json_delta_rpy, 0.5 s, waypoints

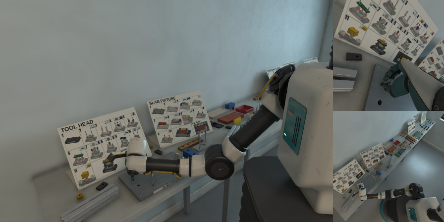R 579 -330 59, 2 -5 -100, 50 -87 5, 3, tips 14 36 124, 24 54 125, 6 55 125, -10 43 57, -22 42 51. Base. Camera 289 464 664, 14 -93 -35, -99 -13 -4

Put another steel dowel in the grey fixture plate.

{"arm": {"position": {"x": 0.0, "y": 0.0, "z": -6.0}, "rotation": {"roll": -0.3, "pitch": -0.5, "yaw": -0.5}, "grip": 0.00, "thumb": {"thumb_x": 0.1, "thumb_y": 5.9, "thumb_z": -1.9}, "index": {"index_x": -0.8, "index_y": -3.6, "index_z": -1.5}, "middle": {"middle_x": -0.1, "middle_y": -3.5, "middle_z": -1.6}, "ring": {"ring_x": -0.2, "ring_y": 0.1, "ring_z": -0.3}, "little": {"little_x": 0.5, "little_y": 0.0, "little_z": 0.3}}, "base": {"forward": -0.1, "left": -0.2, "turn_left": 0.1}}
